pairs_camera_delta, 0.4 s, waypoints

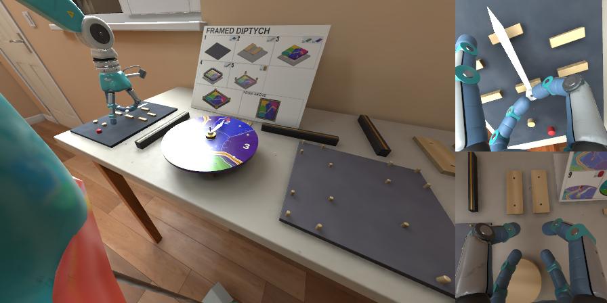R 501 -24 128, 32 26 91, 36 86 -37, 40, tips 0 -27 123, 27 0 123, 0 27 123, -27 0 123. L -347 -141 529, 0 78 63, 100 -1 0, 8, tips 0 11 111, 81 0 120, 0 -10 111, -84 0 118. Base. Head 42 39. Camera 1107, 0 -78 -63

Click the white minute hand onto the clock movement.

R: grip=-1 thumb thumb_x=+0 thumb_y=+0 thumb_z=+0 index index_x=+0 index_y=+0 index_z=+0 middle middle_x=+0 middle_y=+0 middle_z=+0 ring ring_x=+0 ring_y=+0 ring_z=+0 | L: position x=+46 y=-24 z=-56 grip=-8 thumb thumb_x=+0 thumb_y=-7 thumb_z=-5 index index_x=-1 index_y=+0 index_z=+1 middle middle_x=+0 middle_y=+11 middle_z=-8 ring ring_x=+4 ring_y=+0 ring_z=+3 | head pan=-0.2 tilt=+0.0
